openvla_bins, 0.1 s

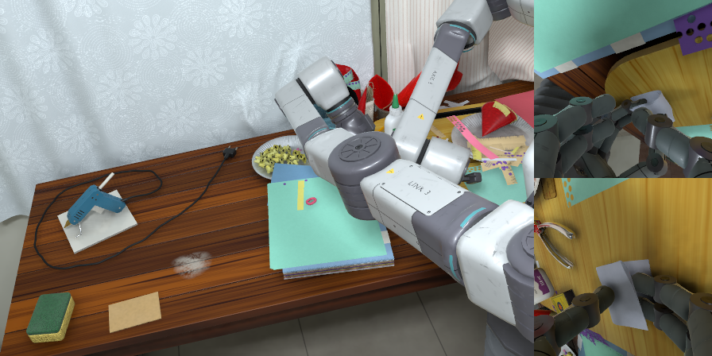R 330 29 1281, 13 22 97, 7 97 -23, 13, tips 0 -16 144, 12 14 145, -12 14 145. L 241 -3 1266, 56 81 17, 51 -50 71, 13, tips 0 16 146, 12 -15 146, -12 -15 146. Camera 917, -14 -77 -62

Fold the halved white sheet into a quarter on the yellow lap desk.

128 128 128 125 128 128 27 128 128 128 128 128 128 128 128 128 128 128 128 128 128 128 28 128 128 128 128 128 128 128 128 128
